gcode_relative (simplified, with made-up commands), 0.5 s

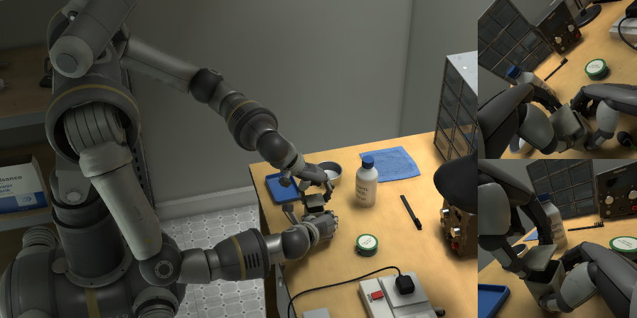R 621 -179 32, 1 84 -54, 100 -2 0, 40, tips 14 10 105, 17 63 106, 3 63 105, -11 63 102, -23 58 92. L 621 -169 85, 0 -3 -100, -100 1 0, 41, tips 12 -12 104, 20 -66 105, 6 -66 105, -8 -34 48, -18 -33 44. Camera 263 -1421 1352, 10 75 -65, 98 -19 -6

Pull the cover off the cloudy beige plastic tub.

T1 G91 G1 X0.2 Y0.1 Z1.9 A0.0 B0.0 C0.0 S25.6
T1 M100 (thumb) -1.1 -0.1 -0.4
T2 G91 G1 X0.1 Y-0.2 Z14.3 A0.0 B0.0 C0.0 S26.1
